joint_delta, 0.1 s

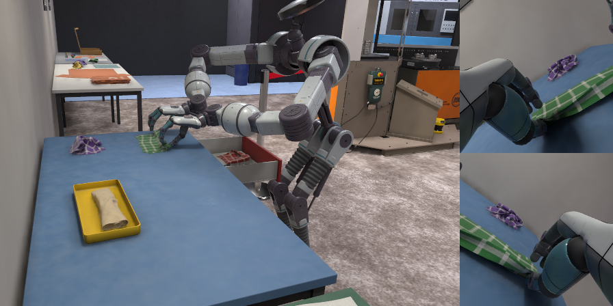R joints 110 40 -116 111 -3 -74 107, 806 -121 887, 57 -10 -82, 82 0 57, 22, tips 22 37 153, 30 80 155, 6 78 154. L joints 84 43 -83 112 -9 -69 89, 799 92 887, 57 0 -82, -82 -1 -57, 24, tips 21 -37 153, 30 -81 155, 6 -81 154. Torso joints 453. Base. Camera 1183 1773 1433, -36 -87 -33, -93 37 4

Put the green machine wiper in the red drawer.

R497502501502494499504508t500496500i500503499m500505501 L499500499501496498499505t500503500i500498500m500498500 B500500500
